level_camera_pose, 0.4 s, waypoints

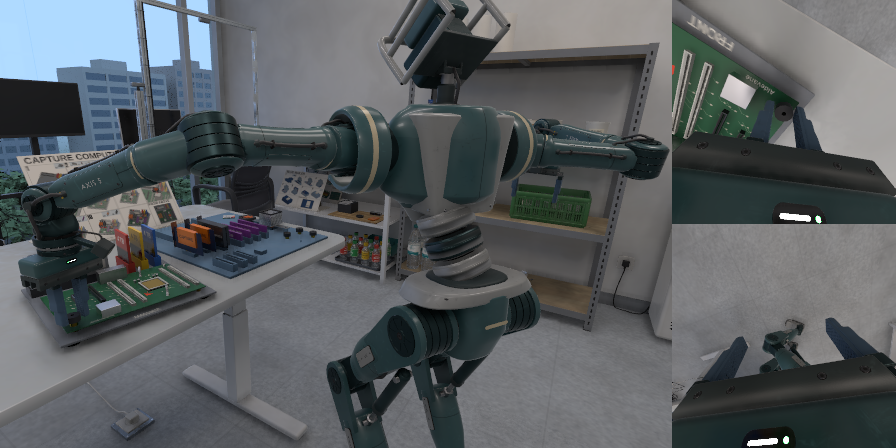R 641 245 1218, -1 100 1, 77 1 -63, 110. L -467 363 625, 0 100 0, -37 0 -93, 28. Base. Camera 413, 1 28 96, 100 -3 0
R660561554499600501577501437110 L383591406500600500463500407028 B500500500

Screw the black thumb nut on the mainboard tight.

L383591406500600500437500423000
